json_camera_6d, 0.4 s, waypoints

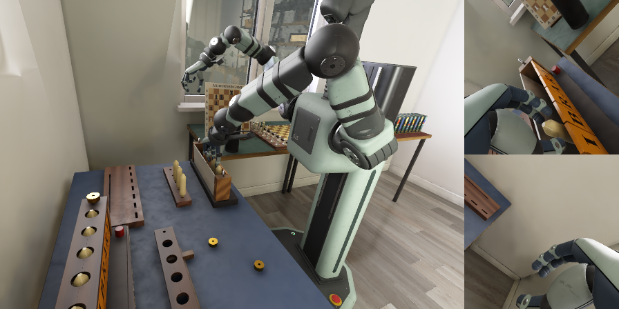R -165 -276 986, -10 91 41, -97 1 -26, 33, tips 13 16 105, 20 62 106, 6 62 105, -8 33 56. L -61 22 784, -7 89 46, 46 44 -77, 30, tips 13 -18 104, 21 -61 106, 5 -61 105, -8 -35 51. Base. Camera 463, 10 -91 -41
{"right": {"position": [-0.165, -0.276, 0.986], "rotation": [0.242, 0.421, -0.874, -0.966, 0.015, -0.260], "gripper": 0.033, "thumb": [0.013, 0.016, 0.105], "index": [0.020, 0.062, 0.106], "middle": [0.006, 0.062, 0.105], "ring": [-0.008, 0.033, 0.056]}, "left": {"position": [-0.061, 0.022, 0.784], "rotation": [0.886, -0.152, 0.438, 0.458, 0.436, -0.775], "gripper": 0.030, "thumb": [0.013, -0.018, 0.104], "index": [0.021, -0.061, 0.106], "middle": [0.005, -0.061, 0.105], "ring": [-0.008, -0.035, 0.051]}, "base": [0.000, 0.000, 0.000]}

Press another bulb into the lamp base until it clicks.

{"right": {"position": [-0.165, -0.276, 0.986], "rotation": [0.242, 0.420, -0.875, -0.966, 0.015, -0.260], "gripper": 0.033, "thumb": [0.013, 0.016, 0.104], "index": [0.020, 0.062, 0.106], "middle": [0.005, 0.063, 0.105], "ring": [-0.008, 0.033, 0.056]}, "left": {"position": [-0.060, 0.015, 0.780], "rotation": [0.886, -0.153, 0.438, 0.458, 0.436, -0.775], "gripper": 0.030, "thumb": [0.013, -0.018, 0.104], "index": [0.020, -0.061, 0.105], "middle": [0.005, -0.061, 0.105], "ring": [-0.008, -0.034, 0.055]}, "base": [0.000, 0.000, 0.000]}
